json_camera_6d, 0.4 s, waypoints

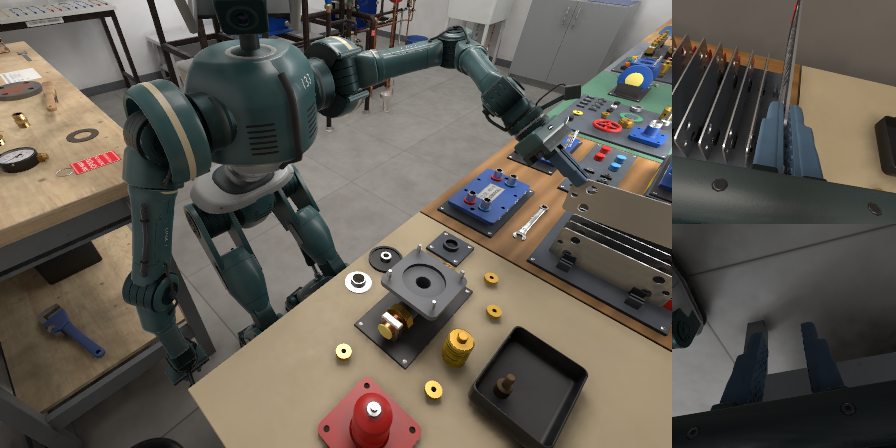R -455 470 1084, -19 58 79, -71 47 -52, 30. L 454 -86 639, 62 77 -14, -71 47 -52, 4. Base. Camera 1354, 1 -74 -67
{"right": {"position": [-0.455, 0.470, 1.084], "rotation": [0.678, 0.659, -0.325, -0.710, 0.474, -0.521], "gripper": 0.030}, "left": {"position": [0.454, -0.086, 0.639], "rotation": [0.338, -0.421, -0.842, -0.711, 0.472, -0.521], "gripper": 0.004}, "base": [0.000, 0.000, 0.000]}

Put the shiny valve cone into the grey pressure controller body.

{"right": {"position": [-0.455, 0.470, 1.084], "rotation": [0.678, 0.659, -0.325, -0.710, 0.474, -0.521], "gripper": 0.030}, "left": {"position": [0.467, -0.014, 0.682], "rotation": [0.386, -0.364, -0.848, -0.711, 0.468, -0.525], "gripper": 0.000}, "base": [0.000, 0.000, 0.000]}
